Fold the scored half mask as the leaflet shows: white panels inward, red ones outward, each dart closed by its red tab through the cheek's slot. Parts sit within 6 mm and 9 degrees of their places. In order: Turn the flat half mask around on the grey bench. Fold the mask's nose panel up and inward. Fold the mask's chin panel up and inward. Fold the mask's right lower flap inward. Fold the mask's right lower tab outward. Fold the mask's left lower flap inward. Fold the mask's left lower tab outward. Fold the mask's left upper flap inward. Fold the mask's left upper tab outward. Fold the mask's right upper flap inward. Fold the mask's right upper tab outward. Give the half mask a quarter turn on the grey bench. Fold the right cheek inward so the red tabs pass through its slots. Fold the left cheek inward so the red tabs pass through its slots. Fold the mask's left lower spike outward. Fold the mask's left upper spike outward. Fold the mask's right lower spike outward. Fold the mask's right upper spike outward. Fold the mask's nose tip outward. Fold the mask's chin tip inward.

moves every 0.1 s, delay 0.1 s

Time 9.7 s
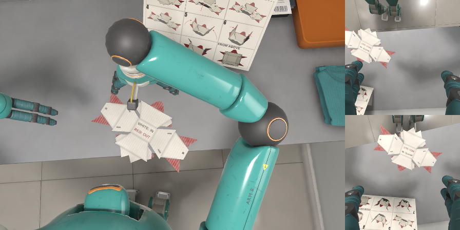C578 R481653300499600500400499509126t500425646i512574647m488574647e543627273 L411645282501600502400501505126t500575645i512426647m488426647e344609255

L500498495
hold
hold
hold
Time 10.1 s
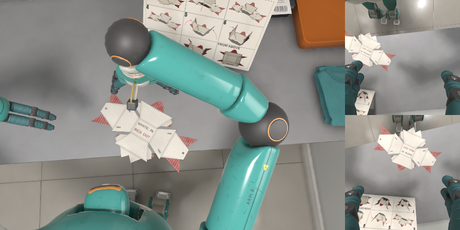C578 R481653300499600501400499509126t500425646i512574647m488574647e543626273 L411643280500600500400500508126t500575645i512426647m488426647e345608255

R514517500500500505500t500508500i500492500m500492500e526503490 L511513502500483500500t500498501i500502501m500502501
R528535499501500510500t500512500i500488500m500488500e550508479 L523526503500466501500t500494502i500505502m500505502
R535542499501500512500t500511500i500489500m500489500e555519475 L529531504500461501500t500498501i500502501m500501501
R534541499500500512500t500508499i500490499m500490499e548526474 L529530504500461500500t500495502i500504501m500504501
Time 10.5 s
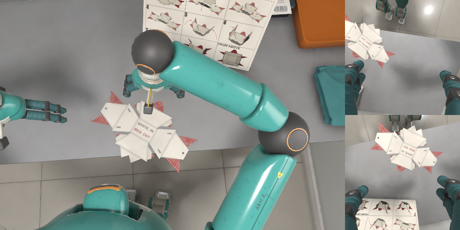C578 R488663300490600502401490509112t500435646i512564647m488564647e554628268 L418651281499600500403499476126t500572647i512429648m488429648e347608258

R531539499500500511500t500507500i500489500m500489500 L525530504500460500500t500492503i500506502m500507502
R530538499501499510500t500506500i500489500m500489500 L525531503500460499500t500491503i500507502
R530538499501499510500t500506500i500488500m500488500e534530471 L527532503500460499500m500505501
R530537500500500511500t500507500i500489500m500489500 L528532504501460500500t500509496i500493497m500493497e525498516
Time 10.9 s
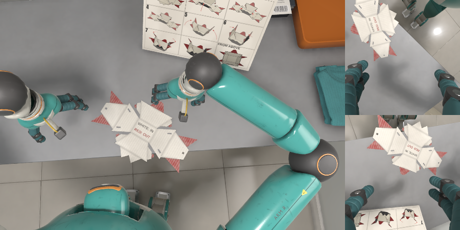C578 R501679300474597503404474508091t500443646i512551647m488551647e573640257 L429664282500600499433499425112t500564650i512435650m488435649e356607265

R529537500500500510500t500508500i500489500m500489500 L529533504501460500500t500507497i500495498m500495498e528498516
R528534499501500510500t500508500i500488500m500488500 L529532504501460500500t500508496i500494497m500494497e529500516
R527534499501500510500t500509500i500488500m500488500 L528533504500462500500m500497499e530504517
R527535500501500509500t500509500i500488500m500488500 L528533504500464499500i500498499e531506516
